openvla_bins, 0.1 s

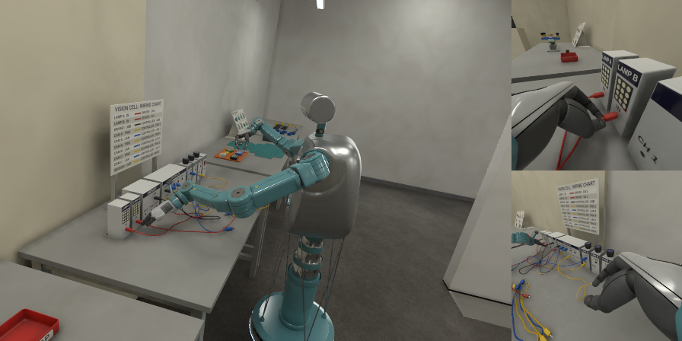R -89 -143 1875, -3 92 -39, -98 -10 -16, 11, tips 15 28 124, 15 66 125, 6 43 74. L -454 215 1241, -75 57 34, 22 -28 94, 0, tips 14 -40 123, 16 -54 124, 7 -45 63. Base. Camera 694, 14 -94 -31

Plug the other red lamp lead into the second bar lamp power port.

128 128 128 128 128 128 31 128 128 128 128 128 128 128 128 128 128 128 128 128 128 128 1 127 140 132 126 116 132 128 129 130 128 128 128
